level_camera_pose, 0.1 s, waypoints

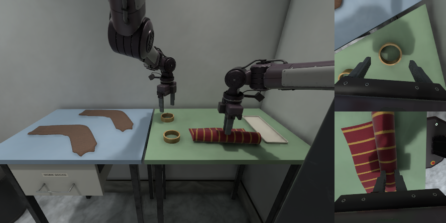R 237 321 517, 0 100 0, -10 0 -99, 20. L -2 302 719, 0 100 0, 54 0 84, 92. Base. Camera 379, 0 42 91, 100 1 0
R559580379500600500490500401020 L499576430500600500554500584092 B500500500

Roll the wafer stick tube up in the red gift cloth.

R560580390499600500491500400020 L499575430500600500553500585092
